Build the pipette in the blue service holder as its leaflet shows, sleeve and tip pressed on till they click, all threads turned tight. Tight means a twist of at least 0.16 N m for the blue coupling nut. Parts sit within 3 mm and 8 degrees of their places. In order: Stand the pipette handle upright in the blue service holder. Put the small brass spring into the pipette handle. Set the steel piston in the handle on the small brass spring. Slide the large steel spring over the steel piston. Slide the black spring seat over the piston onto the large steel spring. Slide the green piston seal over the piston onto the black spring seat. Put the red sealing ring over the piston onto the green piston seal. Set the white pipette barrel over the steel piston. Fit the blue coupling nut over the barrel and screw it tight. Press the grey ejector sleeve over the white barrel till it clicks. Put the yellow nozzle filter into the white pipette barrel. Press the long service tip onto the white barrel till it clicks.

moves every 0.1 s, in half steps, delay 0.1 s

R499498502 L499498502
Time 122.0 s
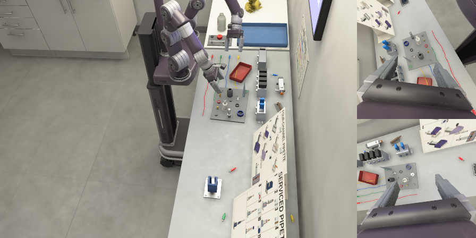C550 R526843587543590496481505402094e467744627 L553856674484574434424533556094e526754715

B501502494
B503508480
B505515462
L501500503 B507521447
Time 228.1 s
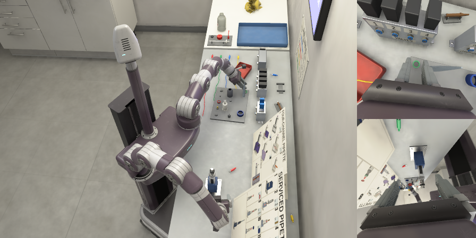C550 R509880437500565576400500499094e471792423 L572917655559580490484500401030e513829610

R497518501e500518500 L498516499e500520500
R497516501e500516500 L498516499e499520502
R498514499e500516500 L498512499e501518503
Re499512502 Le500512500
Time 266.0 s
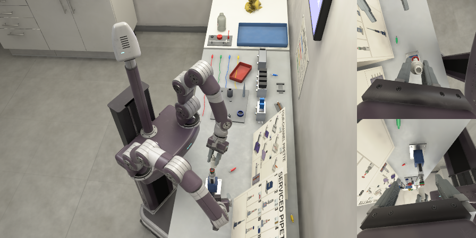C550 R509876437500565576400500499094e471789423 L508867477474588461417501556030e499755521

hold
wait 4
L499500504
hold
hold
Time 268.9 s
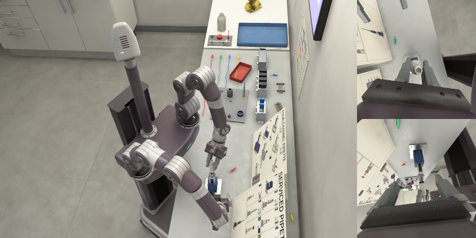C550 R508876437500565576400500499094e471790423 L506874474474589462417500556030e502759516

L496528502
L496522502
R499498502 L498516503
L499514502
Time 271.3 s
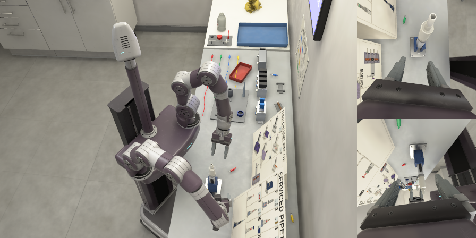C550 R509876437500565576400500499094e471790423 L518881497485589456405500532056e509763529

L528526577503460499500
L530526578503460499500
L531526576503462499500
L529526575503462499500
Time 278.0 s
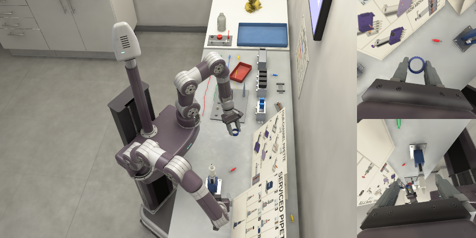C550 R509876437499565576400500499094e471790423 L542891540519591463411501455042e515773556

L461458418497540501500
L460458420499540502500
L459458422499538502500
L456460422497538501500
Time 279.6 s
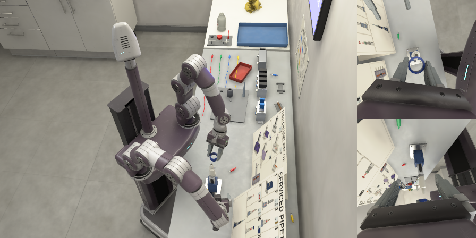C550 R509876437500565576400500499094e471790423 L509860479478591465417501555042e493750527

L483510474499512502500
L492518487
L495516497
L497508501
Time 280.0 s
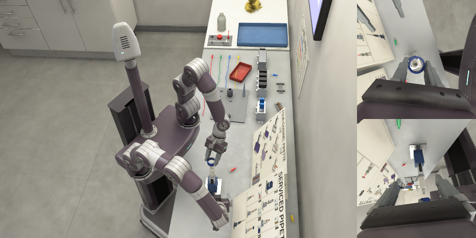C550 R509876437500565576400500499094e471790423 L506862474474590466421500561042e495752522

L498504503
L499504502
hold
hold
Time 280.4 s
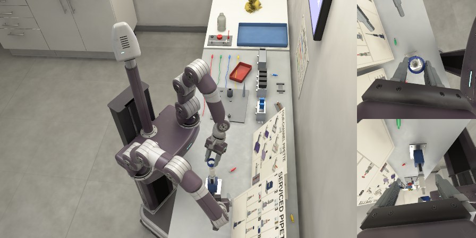C550 R509876437500565576400500499094e471789423 L506863474474590466421500561042e496752521

hold
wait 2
L499502504
L499504504501500498500
L501506503
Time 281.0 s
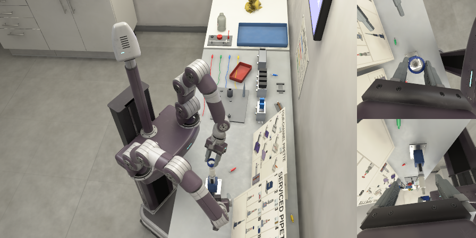C550 R509876437500565576400500499094e471790423 L506864475474590466421501561042e496753521

L501504503
L499506502
L499508502
L499510502
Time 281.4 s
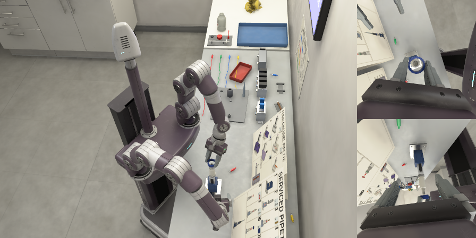C550 R509876437500565576400500499094e471790423 L506865475475591467421501561042e497753520

L499512502
L499522502
L499528502
L499530502498500499500
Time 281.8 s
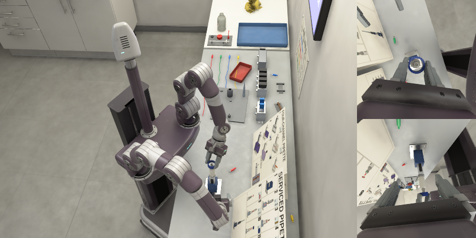C550 R509876437500565576400500499094e471790423 L506869475475591467421501562042e498755518

L497524501
L499518502
L498512503
L499510502
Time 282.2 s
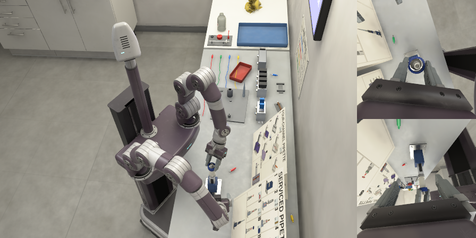C550 R509876437500565576400500499094e471789423 L506874475475591466421501562042e501758515

L499512502
L499512502
L497510501
L497510501
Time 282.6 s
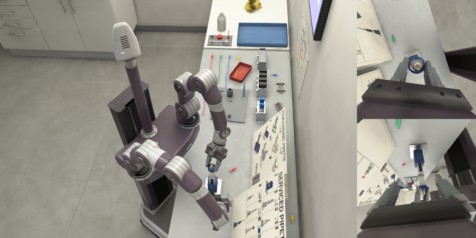C550 R509876437500565576400500499094e471790423 L506877475475591466421501562042e503760514

L499512502
Re499502502 L499518502e516512484
L500524500
L498528499
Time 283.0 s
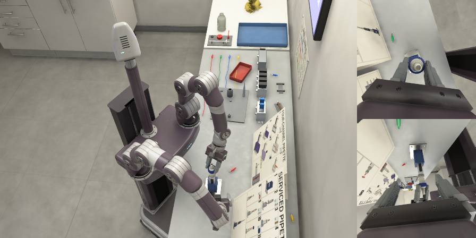C550 R509876437500565576400500499094e471790423 L506880475475591466421501562042e504762512

L497526501
L496522502
L499516502
hold
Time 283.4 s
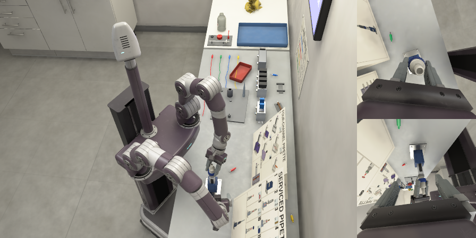C550 R509876437500565576400500499094e471790424 L506886474475591466421501562042e507767509

hold
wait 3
L499500502
hold
hold
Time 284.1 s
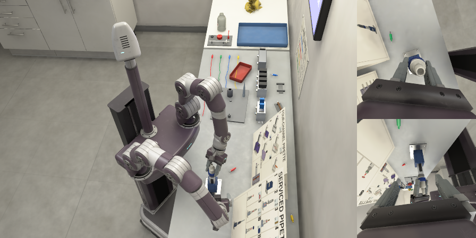C550 R509876437500565576400500499094e471790424 L506887474475591466421501562042e507768509

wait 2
L497502501
L497504501
L499504502
L499504502
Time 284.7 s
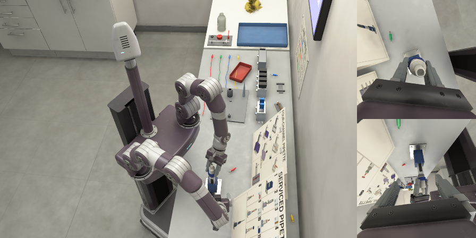C550 R509876437500565576400500499094e471790424 L506887474475591466421501562042e507768509

L499504502
L499504502
L499504502
L499504502
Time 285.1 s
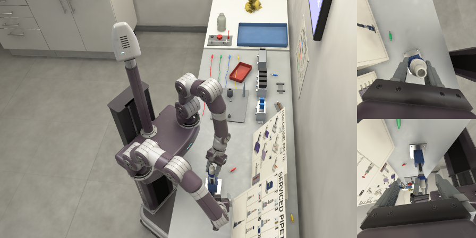C550 R509876437500565576400500499094e471790424 L506889474475591466421501562042e508769508

hold
L497502501
L497502501
L499498502
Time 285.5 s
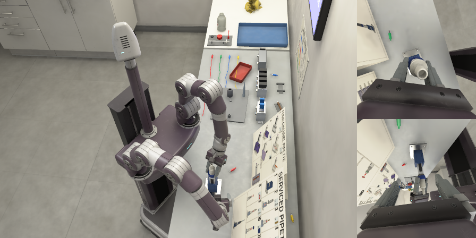C550 R509876437500565576400500499094e471790424 L506889474475591466421501562042e508770508

hold
hold
hold
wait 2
L497498501500522500500
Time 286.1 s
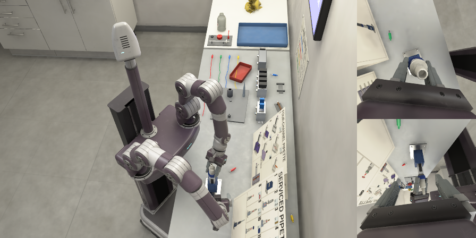C550 R509876437500565576400500499094e471790424 L506889474475591466421501562042e508770508

L497498501500546500500
L497498501498570499500
L497498501498586499500
L498498503498594499500
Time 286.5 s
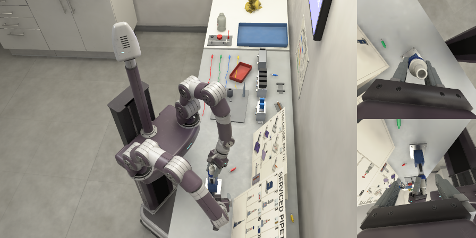C550 R509876437500565576400500500094e471790424 L506889475465591478449501586042e512770504

L498498503497596501500
L498498503497596501500
L499500502498596499500
L499500502498596499500
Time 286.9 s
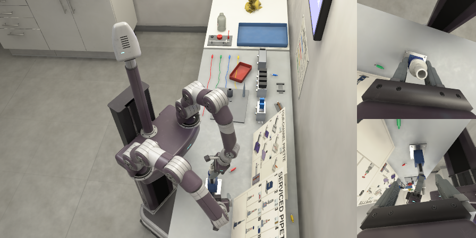C550 R509876437500565576400500499094e471790424 L506889475459591506515500599042e513773496

L499498502497596501500
L501498503497596501500
L501498503497596501500
L501498503497598501500
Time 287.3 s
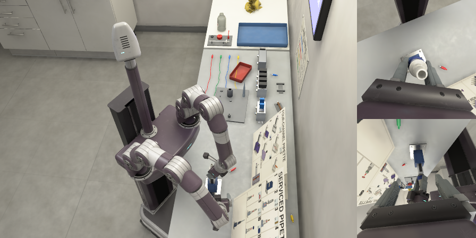C550 R509876437500565576400500499094e471790424 L506889475472591531575500567042e508776488

L502498501498596499500
L502498501500596500500
L500498500500596500500
L502498501500596500500
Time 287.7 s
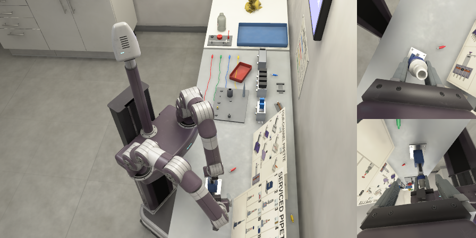C550 R509876437500565576400500499094e471790424 L507889475499591541600500503042e498776483

L502498501499596502500
L502498501499594502500
L502498501498596499500
L502498501500596500500
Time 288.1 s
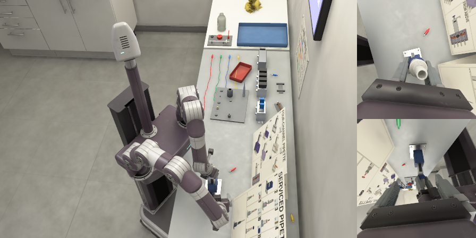C550 R509876437500565576400500499094e471790424 L507890475526591532579500439042e488774484

L500498500500596500500
L500498500500594500500
L500498500500592500500
L500500500500580500500
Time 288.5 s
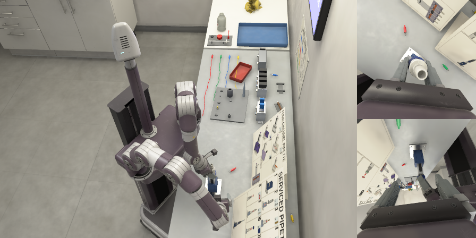C550 R509876437500565576400500499094e471790423 L507890474541591508522499402042e482771489

L500500500500564500500
L499500502500544500500
L499500502500526500500
L499500502500512500500
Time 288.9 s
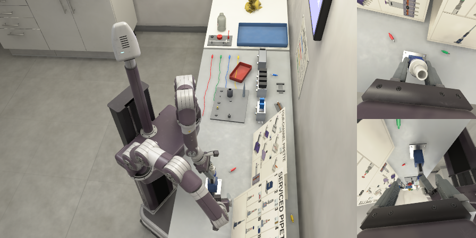C550 R509876437500565576400500499094e471790423 L506890474541591491480499402042e481770497

hold
hold
L501500503500500500513
hold
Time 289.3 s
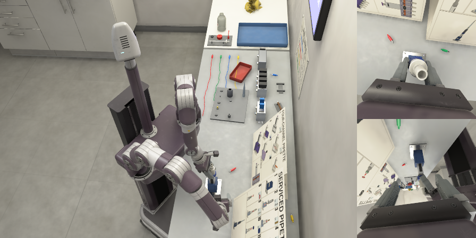C550 R509876437500565576400500499094e471790423 L506890474541591489477499403042e481770499

hold
L500498500
L500498500500496500500
L497500501501476503500
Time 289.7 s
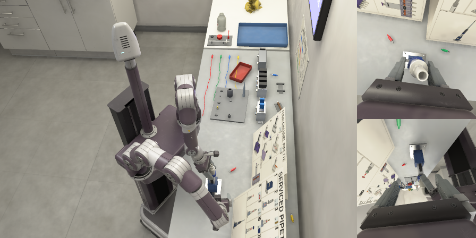C550 R509876437500565576400500499094e471790423 L507890474541591490477499403055e482770499

L496502502501450506500
L494504501500420507500
L493506500499400509500
L491508499496388509500
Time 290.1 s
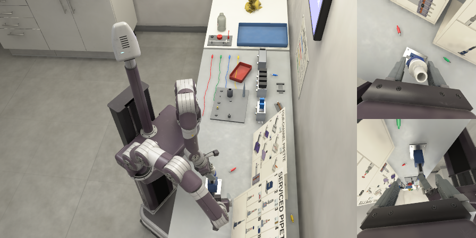C550 R509876437500565576400500499094e471790424 L506890474538592506519499402055e482770492

L494506498496386507500
L498502499498386503500
L500500500499388502500
L502500501499390502500
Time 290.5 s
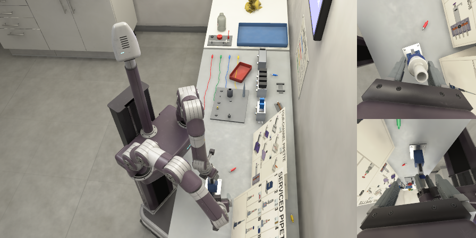C550 R509876437500565576400500500094e471790424 L506892473519594528584499446055e488773484

L502498501499388502500
L503498502500388500500
L502500504500388500500
L502500504500390500500
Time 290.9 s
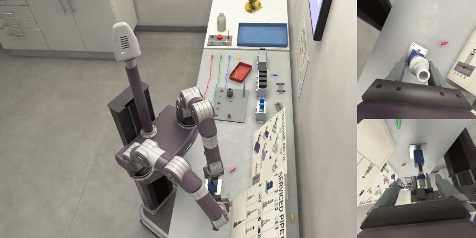C550 R509876437500565576400500500094e471790424 L507892473493594533597499523055e499775484

L502498504499388502500
L501498506499388502500
L501498506500388500500
L501498506500390500500
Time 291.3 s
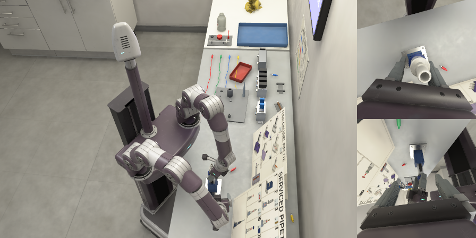C550 R509876437500565576400500500094e471790424 L507892474471594516550500587055e508775489

L498498506500390500500
L498498506500390500500
L498498506499390502500
L497500505498390499500
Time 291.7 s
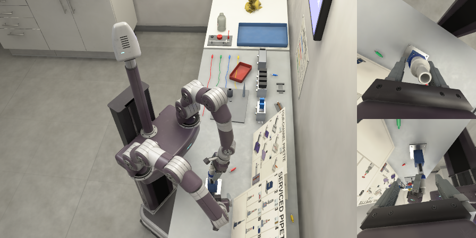C550 R509876437500565576400500499094e471790424 L508892475468594490472500596055e512772497

L495500504500388500500
L495498504500390500500
L495498504500392500500
L496500502500406500500
